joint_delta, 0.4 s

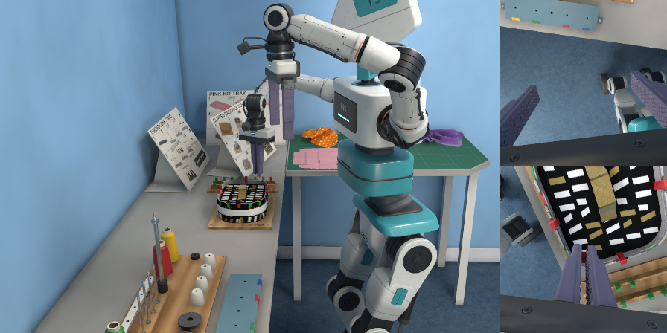R joints 105 58 -107 120 94 -83 15, 388 -245 141, 0 -1 -100, 72 -70 0, 7. L joints 150 43 -124 76 -53 111 -153, 430 330 463, 0 0 -100, 0 -100 0, 128. Torso joints 376. Base. Camera 705 1496 790, -15 -93 -34, -98 18 -4

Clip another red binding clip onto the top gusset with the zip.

R485386517496508517435493 L500501500501500499500500 B500500500
